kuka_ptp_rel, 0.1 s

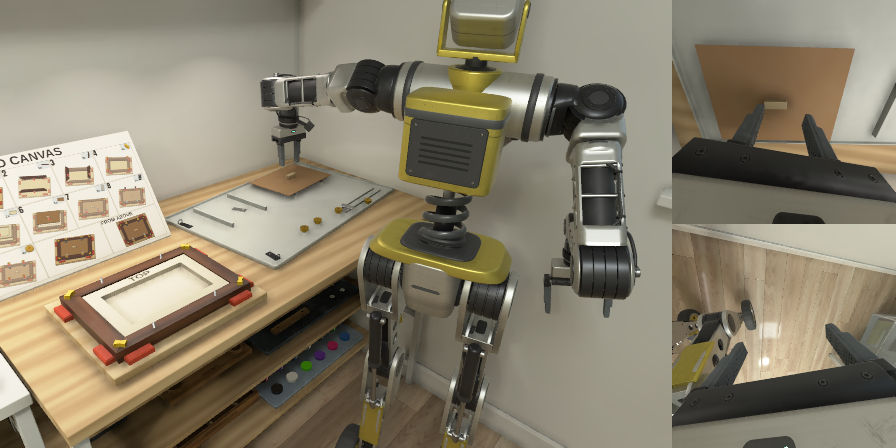R joints -52 12 5 135 0 -85 0, 113 -308 -15, -1 -20 -98, 11 -97 20, 110. L joints 40 75 -51 57 86 -76 49, 371 625 93, 0 -1 -100, -94 34 0, 54. Torso joints 484. Base. Camera -921 -166 637, 80 38 -46, 44 -90 4

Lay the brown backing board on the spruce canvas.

R: PTP_REL {A1 -0.07, A2 -0.01, A3 0.00, A4 0.03, A5 -0.02, A6 0.07, A7 0.01}
L: PTP_REL {A1 0.60, A2 -1.20, A3 0.14, A4 -1.56, A5 -0.71, A6 0.06, A7 1.56}
